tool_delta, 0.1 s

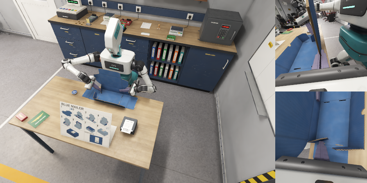R -357 1105 1003, 43 88 20, -28 34 -90, 0. L -136 1088 985, -88 40 27, 29 -1 96, 3. Base. Camera 1952, 2 75 67, 100 -3 0

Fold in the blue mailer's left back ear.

R523496511508484504501 L500500501499500500497 B500500500
